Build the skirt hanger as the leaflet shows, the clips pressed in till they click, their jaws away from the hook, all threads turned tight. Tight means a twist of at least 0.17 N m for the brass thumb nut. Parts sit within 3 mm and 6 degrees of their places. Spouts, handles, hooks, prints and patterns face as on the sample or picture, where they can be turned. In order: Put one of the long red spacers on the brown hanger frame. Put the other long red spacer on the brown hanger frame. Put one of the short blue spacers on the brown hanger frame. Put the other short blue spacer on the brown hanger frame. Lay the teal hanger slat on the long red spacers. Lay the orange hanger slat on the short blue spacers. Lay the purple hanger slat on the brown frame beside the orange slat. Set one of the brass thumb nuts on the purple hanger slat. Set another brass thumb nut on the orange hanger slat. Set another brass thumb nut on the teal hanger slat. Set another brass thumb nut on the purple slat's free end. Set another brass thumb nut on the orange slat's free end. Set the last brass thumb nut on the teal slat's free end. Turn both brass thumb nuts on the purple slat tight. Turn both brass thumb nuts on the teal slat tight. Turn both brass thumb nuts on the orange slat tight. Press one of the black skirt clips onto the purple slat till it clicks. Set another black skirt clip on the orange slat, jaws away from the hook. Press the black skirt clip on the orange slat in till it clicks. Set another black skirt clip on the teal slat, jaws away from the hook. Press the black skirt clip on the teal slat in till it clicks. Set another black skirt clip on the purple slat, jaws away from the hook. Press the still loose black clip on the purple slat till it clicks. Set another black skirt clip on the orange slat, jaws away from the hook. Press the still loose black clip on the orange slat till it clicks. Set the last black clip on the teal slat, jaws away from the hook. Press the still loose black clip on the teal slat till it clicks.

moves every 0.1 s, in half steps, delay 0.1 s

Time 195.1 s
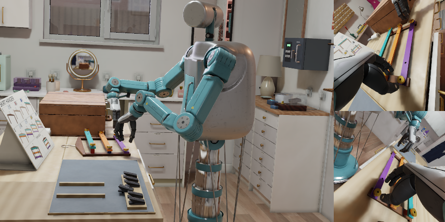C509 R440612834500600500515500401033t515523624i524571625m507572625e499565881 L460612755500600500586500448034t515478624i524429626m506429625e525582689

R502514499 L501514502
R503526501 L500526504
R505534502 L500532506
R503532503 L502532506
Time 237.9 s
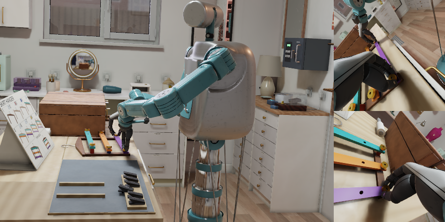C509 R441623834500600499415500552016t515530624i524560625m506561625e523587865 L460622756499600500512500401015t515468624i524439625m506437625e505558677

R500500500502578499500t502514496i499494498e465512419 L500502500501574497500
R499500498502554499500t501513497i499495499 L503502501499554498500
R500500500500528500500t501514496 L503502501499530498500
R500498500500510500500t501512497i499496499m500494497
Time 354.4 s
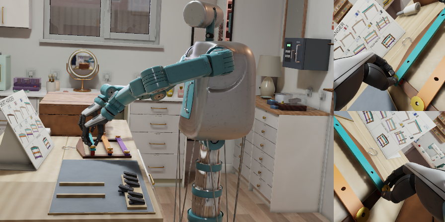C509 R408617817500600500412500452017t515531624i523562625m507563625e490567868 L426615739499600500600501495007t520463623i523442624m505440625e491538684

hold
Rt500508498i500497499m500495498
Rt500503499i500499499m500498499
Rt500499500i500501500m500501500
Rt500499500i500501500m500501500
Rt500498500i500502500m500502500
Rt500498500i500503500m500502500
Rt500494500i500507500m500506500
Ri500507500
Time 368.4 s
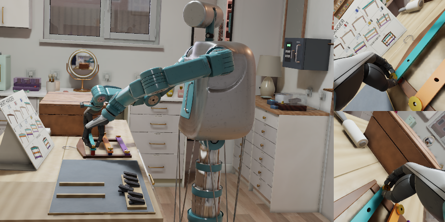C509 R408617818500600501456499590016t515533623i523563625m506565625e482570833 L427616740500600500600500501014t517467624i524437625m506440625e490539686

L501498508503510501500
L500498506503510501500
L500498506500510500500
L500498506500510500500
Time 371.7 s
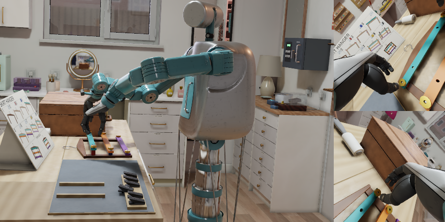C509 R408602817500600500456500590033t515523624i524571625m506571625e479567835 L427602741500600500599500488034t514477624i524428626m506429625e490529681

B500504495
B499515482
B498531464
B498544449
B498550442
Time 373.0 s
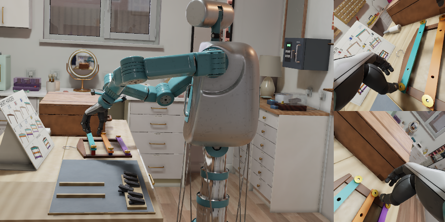C509 R427602823500600500480500598033t515523624i524571625m506571625e500567821 L425602745500600500593500463034t514477624i524428626m506429625e471529670

hold
hold
hold
hold
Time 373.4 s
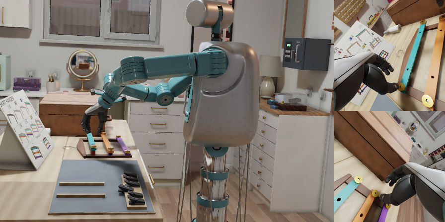C509 R427602823500600500480500598033t515523624i524571625m506571625e500567822 L425602744500600500593500463034t514477624i524428626m506429625e472529670

R500500500500494500500 L502500499500498500500
R500500500500486500500 L504500500500494500500
R500500500500468500500 L507502502500488500500
R500498500500448500500 L511502500500482500500
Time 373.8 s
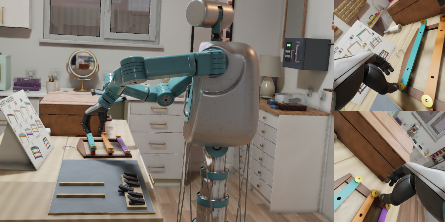C509 R427602823500600500478500597033t515523624i524571625m506571625e501568823 L426602744500600500593500464034t514477624i524428626m506429625e472529670

R501498502500426500500 L515502499500474500500
R501498502499410498500 L517504500500470500500
R503498501499402498500e549498584 L518504502500468500500
R500496500498400501500 L518504502500466500500
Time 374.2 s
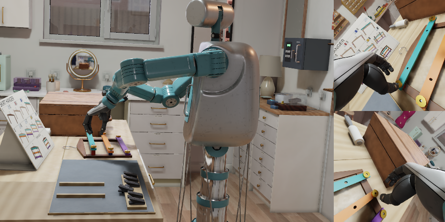C509 R427602823500600500440500580033t515523624i524571625m506571625e509571834 L428603744500600501598500478034t514477624i524428626m506429625e471531672

R500496500498400501500 L519504499500466500500
R500496500498400501500 L519504499498466501500e498506524
R501496502498400501500 L519504499498468501500e497506527
R499496503498404501500 L519504499500466500500e499510526
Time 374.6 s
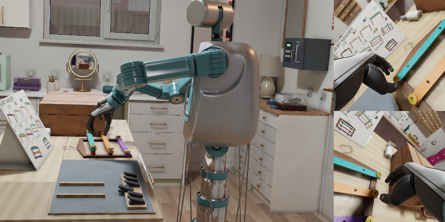C509 R427601823501600501402500520033t515523624i524571625m506571625e517567849 L432604744500600501600500502034t514477624i524428626m506429625e471533677

R497496503498422501500 L520504501500466500500e501514525
R496494501498442501500 L517504500500466500500e500512528
R498500501500464500500 L519506499500468500500
R498504501500480500500 L519504499500466500500
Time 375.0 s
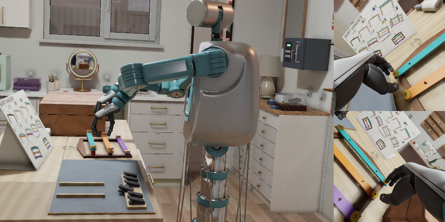C509 R427600823500600500410500456033t515523624i524571625m506571625e516561855 L436605744500600500596500529034t514477624i524428626m506429625e471535682

R498508501500482500500 L520504501500466500500
R498510501500476500500 L520504501500466500500
R498514501500468500500 L519504499498466501500
R496516501500462500500 L519504499498468501500
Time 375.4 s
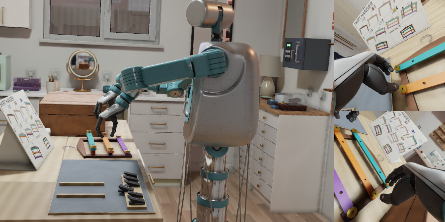C509 R427601823500600500417500444033t515523624i524571625m506571625e514560854 L440605744500600501587500549034t514477624i524428626m506429625e472539687

R496516501500460500500 L517504500500470500500
R496514501500462500500 L515504501500472500500e504508522
R496514501500468500500 L513506500500476500500
R498514501500474500500 L509506501500484500500
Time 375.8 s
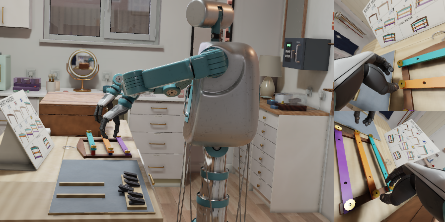C509 R426605823500600500437500422033t515523624i524571625m506571625e510559851 L444606744500600500572500570034t514477624i524428626m506429625e473542692

R500514500500484500500 L506510500500490500500
R500516500 L502512499
R500510500502498499500 L500510500
hold
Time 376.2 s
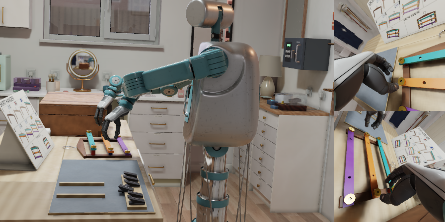C509 R426608823500600500448500415033t515523624i524571625m506571625e506558848 L445608744500600500566500575034t515477624i524428626m506429625e473544694

R498500501
hold
hold
R500500500500504500500 L501504502
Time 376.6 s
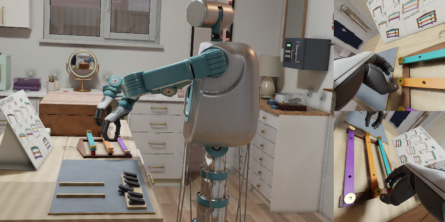C509 R426609823500600500448500414033t515523624i524571625m506571625e506558847 L445609744500600500566500575034t515477624i524428626m506429625e474544694

R500502500500508500500 L499510503
R503506501500514500500 L500520504
R502508499500520500500 L500526504
R502510499498526501500 L500528504
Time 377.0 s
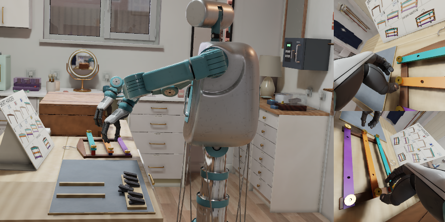C509 R426609823500600501444500417033t515523624i524571625m506571625e507559848 L445611745500600500566500575034t515477624i524428626m506429625e474545695

R502510499498532501500 L501524502
R502512499500534500500 L500520500
R501512497500536500500 L500520500
R501512497500534500500 L500518500
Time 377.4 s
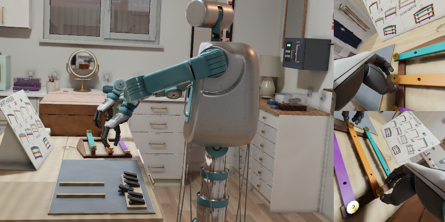C509 R426611823500600500425500434033t515523624i524571625m506571625e512562851 L445616745500600500566500575034t515477624i524428626m506429625e475548696

R502510499500530500500 L500514500
R502512499500522500500
R502514499500516500500 L500502500
R502520499
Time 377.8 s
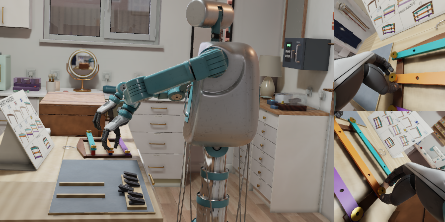C509 R427614823500600500414500450033t515523624i524571625m506571625e516564851 L445619745500600500566500575034t514477624i524428626m506429625e476549697

R500522500
R500522500
R500518500
R500510500
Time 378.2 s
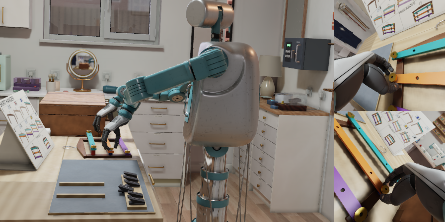C509 R427618823500600500413500451033t515523624i524571625m506571625e517566850 L445619745500600500566500575034t514477624i524428626m506429625e476549697

R500504500
R500502500500502500500
hold
hold
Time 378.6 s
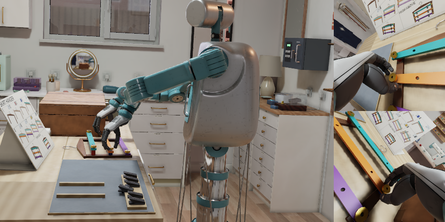C509 R427619823500600500412500452033t515523624i524571625m506571625e517566850 L445619745500600500566500575034t514477624i524428626m506429625e476549697

hold
Rt500505500i500496500m500494500 Lt501494500i500506500m500505500
Rt500510500i500490500m500489500 Lt501489500i500511500m500511500
Rt500502500i500499500m500499500 Lt501495499i500502499m500502499
Rt501508498i499497499m500497498 Lt500499500i500502500m500501500
Rt501514496i499495498m500495497 Lt500499499i500503499m500502499
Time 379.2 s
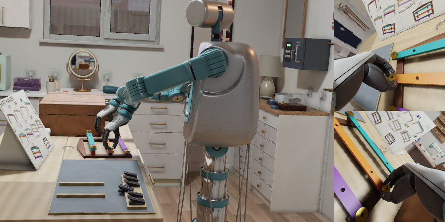C509 R427619823500600500412500452021t515528624i524565625m506564626e517567850 L445619745500600500566500575020t515471624i524435626m507435625e476549697

Rt502518495i499491498m500491497 Lt500492498i499508499m500506499
Rt501512497i500495499m500494498 Lt501485496i499510498m499509498
Rt500509498i500497500m500495499 Lt501489497i499507498m500506498
R500498500500508500500 L501500502500510500500
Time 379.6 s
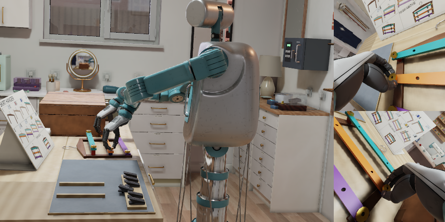C509 R427619823500600500412500452016t516532623i523563624m506564624e517567850 L445619745500600500566500575018t515469623i524437625m507436625e476549697

R500500500500524500500 L500500500500526500500t501489497i499507498e494486483
R500500500500548500500t500511497i499495499m500493498 L500500500500550500500
R500500500500574500500 L500500500499576498500
R499500498500590500500 L500500500499592498500t501488497e485466431
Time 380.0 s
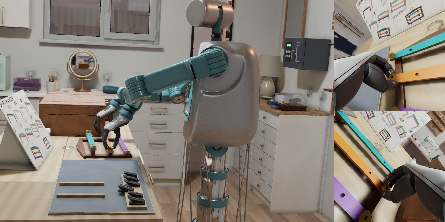C509 R427619823500600500405500468017t515532624i524563625m506564625e518568850 L445619745499600500578500562016t516469624i524437625m507437625e475547693

R499500498500596500500t502512497 L500500500500596500500m499505498
R500500500500596500500t502514496i499495498m499491497 L500502500500596500500t501486496i498508498m499506498e492460428
R500500500502596499500t503515495i499494498m499490496 L500502500499596498500t501484495i498509497m499507497
R500500500502596499500t503516495i499493498 L500502500499596498500e499456441
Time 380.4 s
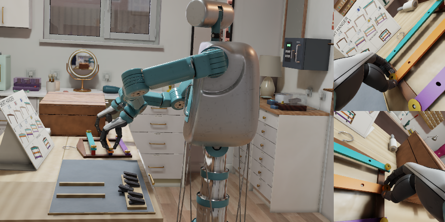C509 R427619823500600499403500524016t515532624i523563625m507564625e519575840 L445619745499600500600501508016t516469624i524437625m506437625e472540679

R500500500502596499500t502516495 L499502498499596498500t501485495
R500500500502586499500 L501502497499598498500e495446476
R502500499502566499500 L502504499499598498500
R502500499500540500500t501513496i499495498m500492497 L500504500499586498500
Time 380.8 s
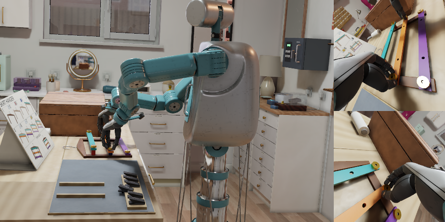C509 R427619823500600500445500584016t516532624i524562625m506564625e510576824 L445619745500600499576500435015t516468624i524437625m505438624e472530669

R500500500500516500500t501511497i499496499m500493498 L500502500499564498500
L500502500499540498500
hold
R500500500500500500500 L500502500
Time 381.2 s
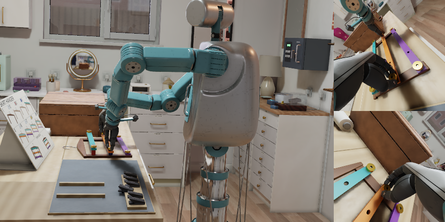C509 R427619823500600500461500592016t516532624i523563625m506564625e507575819 L445619745500600500537500407015t515468623i524437625m505438624e470518677

hold
hold
R502500499500494500500t500506499i500498500m500497499 L500502500500494500500t500493498i499505499m500503499
R502500499500486500500t500501500i500501500m500500501 L500502500500486500500t500499500i500500501m500501500
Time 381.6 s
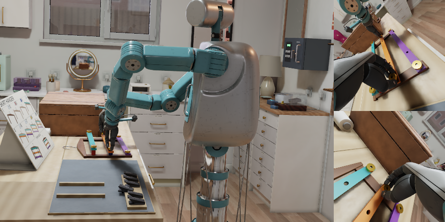C509 R427619823500600500461500592016t516532624i523563625m506564625e507575820 L445619745500600500535500406015t515468623i524437625m505438624e470517678

R500500500500468500500t500499500m500501500 L500502500500468500500t500501500i500499500m500499500
R500498500500450500500t500498500i500501500m500502500e528510547 L501502502500448500500t500501500i500498500m500498500e511558451
R500498500500430500500t500498500i500502500 L500500500500426500500t501502500i500498499m500498500
R500498500500414500500t499498500i500503500m500503500 L498496501501410502500t501502500i500497500m500498500e514572480
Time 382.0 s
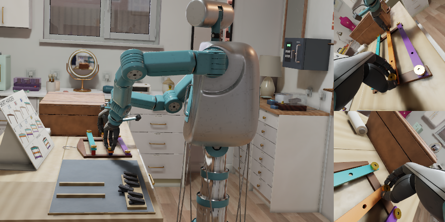C509 R427619823500600500438500578021t516529624i523565625m506566626e511576825 L445619745500600500560499420020t515470624i524435626m505435625e471524671

R501500502500404500500t499493500i500506500m500506500 L498494501501402502500t501507500i500494500m500494500
R503500501498402501500t499494500 L499496503503400501500m501494500e503550537
R501500502497404499500m500503499 L499500503501400502500
R500500500498408501500 L499500503501402502500e501542570
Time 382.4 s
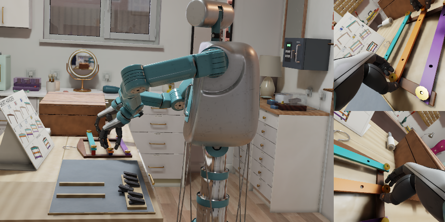C509 R427619823500600501402500522032t515523625i524570625m506571626e519575840 L445618745501600500597499476032t515476624i524429626m506430625e473537672

R499502503498424501500 L501502502501402502500
R497500503498444501500 L501502502499406503500
R498500501498470501500 L501502502498422501500t500501501e510528567
L501500502500442500500
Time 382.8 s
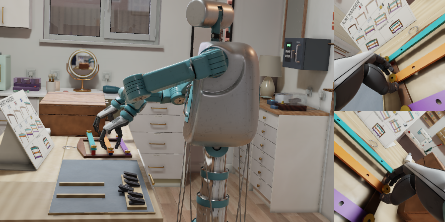C509 R427619823500600500403500476033t515523624i524571625m506571625e519569849 L445619745500600501593500536033t515477624i524429626m506429625e474546686

R500500500500498500500 L500500500500468500500
hold
hold
hold
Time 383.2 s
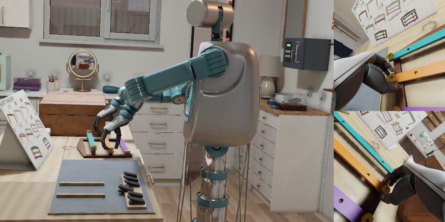C509 R427619823500600500404500471033t515523624i524571625m506571625e519568850 L445619745500600500580500560034t515478625i524429626m506429625e475548692

hold
hold
L498498501
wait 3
Rt500506500i500494500m500495500 Lt500493500i499506500m500505501
Ri500489500m500490500 Lt500489500i499511500m500510501
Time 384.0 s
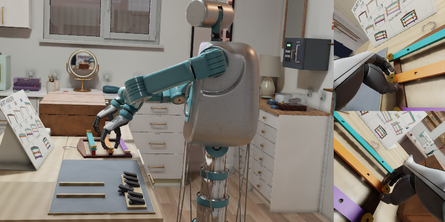C509 R427619823500600500404500471033t515523624i524571625m506571625e519568850 L445619746500600500580500560034t515478625i524429626m506429625e475548692

Rt500506500i500495500m500490500 Lt500496499i500502499m500501500
Rt500505500i500494500m500495500 Lt500490497i500505498m500504498
Rt500504500m500501500 Lt501485495i499507498m500505497
Rt500504499i500497499m500498499 Lt501481494i499509498m500508497
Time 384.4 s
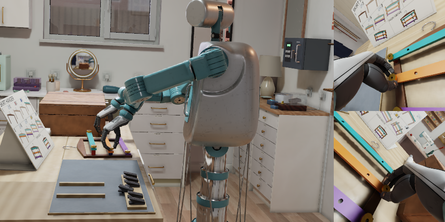C509 R427619823500600500404500471019t515529625i524562626m506563626e519568850 L445619746500600500580500560019t515470624i524436625m506435624e475548692

Rt501510497i499495498m500494498 Lt502484495
Rt501509497i499496498
R500500500500510500500t501510497i499495499m500494498 L500500500500510500500i498508497
R500500500500528500500t501511496i499495498m500494497 L500500500500528500500
R501500497499556498500 L499500498500556500500
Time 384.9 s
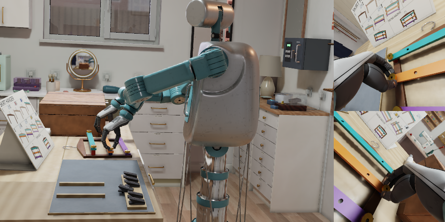C509 R427619823500600500404500474017t516530624i524561625m506563625e519569850 L445619746500600500582500558016t515468623i524437625m506436624e475548692

R501500497499582498500t500511497 L499500498500582500500e488466438
R499500498500600500500m499493498 L499500498500600500500
R499500498501608502500t502513496i499494498m499492497 L500502500499606498500e493454424
R499500498503610501500t502516495 L500502500499608498500
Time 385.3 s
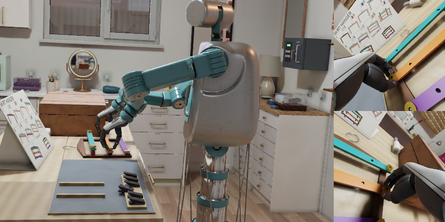C509 R427619823501600499403501525017t514530624i523561625m506563625e519575842 L445619745500600500600500509016t516468623i523437625m506436624e473542680

R499500498502608499500t503516495i499493498m500491496e449500410 L500502500499608498500e499450445
R499500498500608500500 L502502499499608498500
R499500498500608500500 L502504499499608498500e487424505
R499500496502596499500 L502504499501594497500
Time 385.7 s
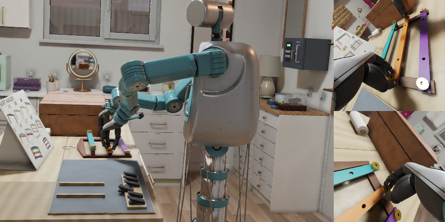C509 R427619823500600499449500586016t515531624i524560625m506563625e510576824 L445619745500600499577500436016t516468623i523437624m506437624e472532669

R499500496501572497500 L502502499501572497500
R500498496500544500500 L500502500500544500500
R500498496500520500500 L501502502500520500500
Lt500485496m500505499
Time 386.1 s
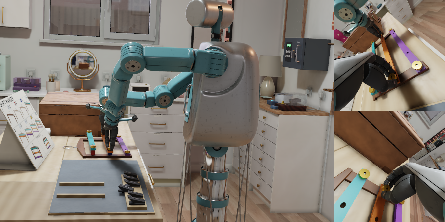C509 R427619823500600500500500600016t515531624i524561625m506563625e499568811 L445619745500600500534500406016t516468623i523437624m506437624e470517678

hold
hold
R500500496500492500500t501508498i499496499m500495498 L503502501499492498500t500492498i500504499m500502499
R500500496500482500500t499500500i500499500m500499500 L503502501499484498500t500500499i500501500m500500499
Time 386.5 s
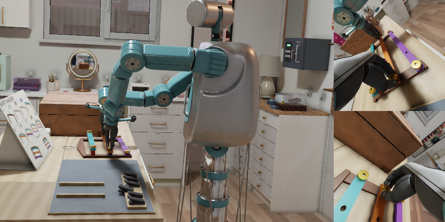C509 R427619823500600501503499600016t515531624i524561625m506563625e498567810 L445619745500600501532501405016t516468624i523437624m506437624e469516679

R499498496497462499500t500499500i500501500m500501500 L503502503500466500500t500501500i500499500m500499500
R499498498497442499500t500498500i500501500m500502500 L503502503500446500500t500501500i499498500m500498500e515574437
R502498499500418500500t500498500i500502500m500502500e556538571 L500500500500422500500t501501500i500497500m500497500
R503500501500400500500t500497500i500502500m500502500 L496498501501404502500t501502500i500497500m500497500e518582478
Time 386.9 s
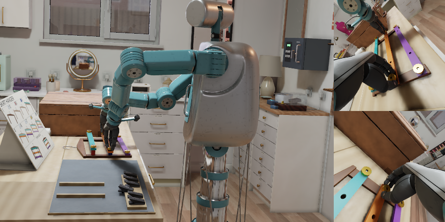C509 R427619823500600500478500598020t516529624i524563625m506565625e504572815 L445619745501600500552500415020t515471624i524436625m506435624e471524671

R503500501499390498500t500494500i500508499m500506500 L496496501501396504500t500506500i500496500m500495500
R500500500499388498500m500505500 L497494503501394504500i500496501m500496501e505556541
R500500500498388501500i500505500 L498498501501394502500t499505500
R501500502498390501500 L499500503501396502500e502542574
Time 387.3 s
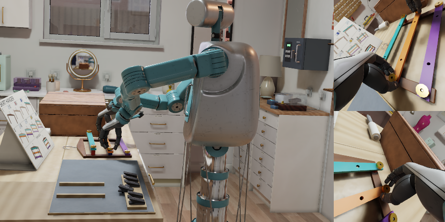C509 R427619823501600501417500556031t515524624i524570625m506570625e516577834 L445619745500600500595500469029t516475624i523431625m506430624e474539671

R501500504498392501500 L499502503501398502500i500499500
R500502504498396501500 L499500503501400502500
R498500505498412501500 L500502500500416500500e512530570
R497498503498434501500 L502502499498438501500
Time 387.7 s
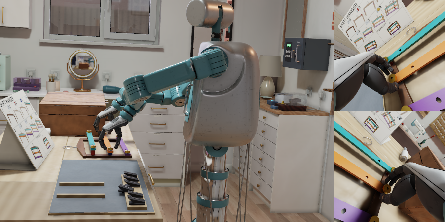C509 R428619822500600501400501490033t515523624i524571625m506571625e520570849 L444619745500600501595500532033t515477624i524429625m506429625e475548686

R496498501498462501500 L500500500498466501500
L501500502500486500500
hold
L500500500
